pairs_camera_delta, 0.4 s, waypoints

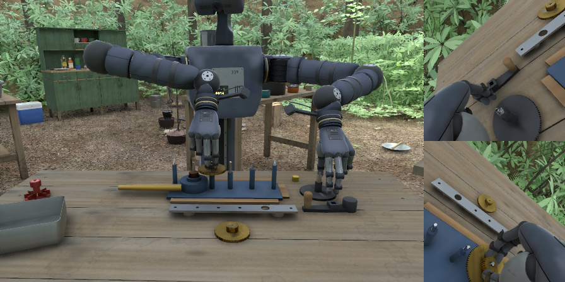R 0 56 827, 1 96 28, -4 28 -96, 15, tips 15 32 124, 24 62 125, 6 61 125, -9 40 60, -21 40 55. L 295 101 821, 1 96 28, 3 -28 96, 88, tips 15 5 124, 24 -98 125, 6 -98 125, -10 -40 66, -21 -39 60. Base. Camera 360, -1 -96 -27

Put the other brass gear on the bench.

R: position x=-10 y=-38 z=-11 rotation rx=-0.4 ry=-0.6 rz=+0.1 grip=-14 thumb thumb_x=+2 thumb_y=+16 thumb_z=-5 index index_x=-2 index_y=-9 index_z=-3 middle middle_x=+0 middle_y=-9 middle_z=-4 ring ring_x=+0 ring_y=+1 ring_z=-3 little little_x=+0 little_y=+1 little_z=-2 | L: position x=+0 y=-1 z=+1 rotation rx=+0.0 ry=-0.1 rz=+0.0 grip=+1 thumb thumb_x=+0 thumb_y=+0 thumb_z=+0 index index_x=+0 index_y=+0 index_z=+0 middle middle_x=+0 middle_y=+0 middle_z=+0 ring ring_x=+0 ring_y=+0 ring_z=+0 little little_x=+0 little_y=+0 little_z=+0 | base forward=+0 left=+0 turn_left=+0.0
